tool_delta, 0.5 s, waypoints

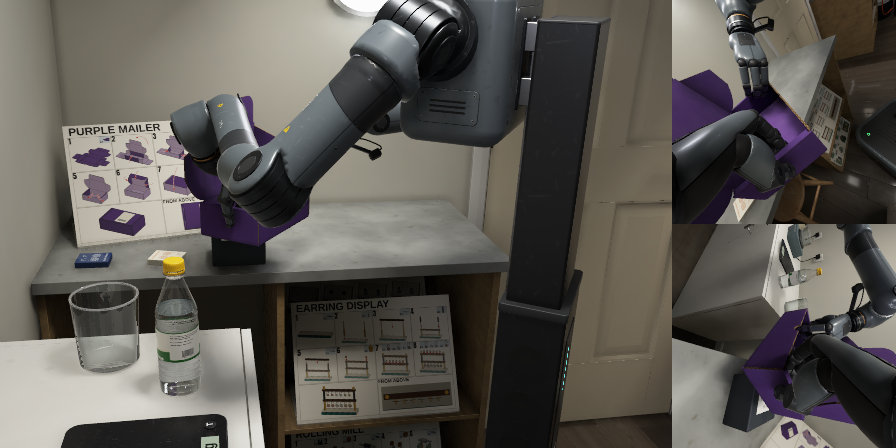R -82 433 1489, -55 79 27, -43 0 -90, 4, tips 17 38 122, 25 58 124, 6 60 122, -14 58 121. L -191 445 1312, -4 100 -5, -49 -6 -87, 4, tips 17 -33 123, 24 -54 124, 6 -53 124, -13 -51 121. Base. Camera 1457, 1 33 95, 100 -2 0

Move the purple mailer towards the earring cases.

R499500501500500500496t504525488i499484492m500496498r500499500 L498497501500500500496t502470486i499516493m500509495r500503499 B505499388
